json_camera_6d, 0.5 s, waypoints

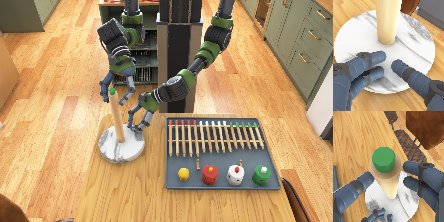R -176 -40 872, -23 97 -3, -95 -22 21, 37, tips 0 -27 145, 12 27 146, -12 27 147. L -135 61 1035, -56 82 -6, -73 -47 50, 8, tips 0 13 145, 12 -12 147, -12 -13 147. Base. Camera 1762, 0 -72 -69
{"right": {"position": [-0.176, -0.040, 0.872], "rotation": [-0.194, -0.080, -0.978, -0.954, -0.218, 0.207], "gripper": 0.037, "thumb": [0.000, -0.027, 0.145], "index": [0.012, 0.027, 0.146], "middle": [-0.012, 0.027, 0.147]}, "left": {"position": [-0.135, 0.061, 1.035], "rotation": [-0.384, -0.322, -0.866, -0.732, -0.465, 0.498], "gripper": 0.008, "thumb": [0.000, 0.013, 0.145], "index": [0.012, -0.012, 0.147], "middle": [-0.012, -0.013, 0.147]}, "base": [0.000, 0.000, 0.000]}

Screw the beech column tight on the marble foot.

{"right": {"position": [-0.179, -0.039, 0.867], "rotation": [0.284, -0.114, -0.952, -0.906, 0.291, -0.306], "gripper": 0.038, "thumb": [0.000, -0.028, 0.146], "index": [0.012, 0.026, 0.146], "middle": [-0.012, 0.026, 0.147]}, "left": {"position": [-0.133, 0.073, 1.046], "rotation": [-0.386, -0.296, -0.874, -0.732, -0.478, 0.485], "gripper": 0.017, "thumb": [0.000, 0.014, 0.146], "index": [0.012, -0.012, 0.147], "middle": [-0.012, -0.030, 0.153]}, "base": [0.000, 0.000, 0.000]}
